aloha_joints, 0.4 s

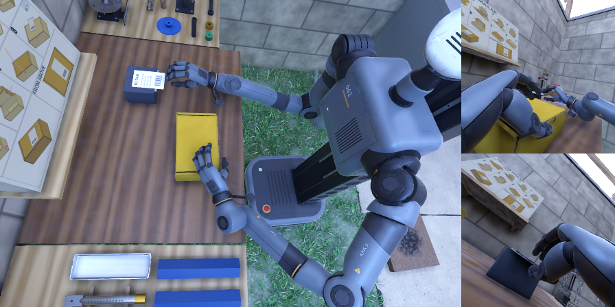R joints -5 -4 8 111 51 -6 -53, 632 -307 839, 90 -9 -42, 42 -4 91, 21, tips 17 28 124, 25 65 125, 6 66 125, -14 66 121. L joints 35 61 -70 104 21 33 82, 493 14 861, -21 -91 -36, -74 39 -55, 61, tips 17 -8 123, 27 -87 125, 6 -86 125, -16 -88 121. Torso joints 560. Base. Camera 601 321 1636, -19 -36 -91, -98 10 16
[0.608, 1.064, -1.226, 1.818, 0.363, 0.577, 1.437, 0.64, 0.017, -0.008, 0.123, 0.027, -0.087, 0.125, 0.006, -0.086, 0.125, -0.016, -0.088, 0.121, -0.086, -0.074, 0.134, 1.932, 0.885, -0.103, -0.924, 0.22, 0.017, 0.028, 0.124, 0.025, 0.065, 0.125, 0.006, 0.066, 0.125, -0.014, 0.066, 0.121, 0.560, 0.000, 0.000, 0.000]

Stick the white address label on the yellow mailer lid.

[0.815, 1.072, -1.312, 1.703, 0.220, 0.647, 1.457, 0.52, 0.017, -0.015, 0.123, 0.027, -0.081, 0.125, 0.006, -0.078, 0.125, -0.016, -0.089, 0.121, 0.020, -0.025, 0.124, 1.790, 0.731, -0.038, -0.750, 0.07, 0.017, 0.036, 0.124, 0.024, 0.056, 0.125, 0.006, 0.058, 0.125, -0.014, 0.058, 0.121, 0.561, 0.000, 0.000, 0.000]
